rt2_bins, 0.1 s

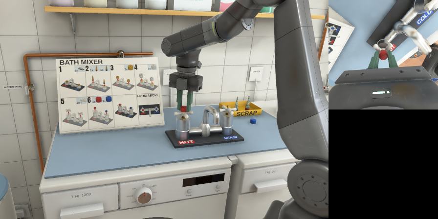R 534 -182 140, 0 0 -100, -99 -15 0, 25. Base. Camera 71 589 471, 54 -76 -36, -81 -59 3

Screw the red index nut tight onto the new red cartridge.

0 128 128 128 128 128 87 255 128 128 128
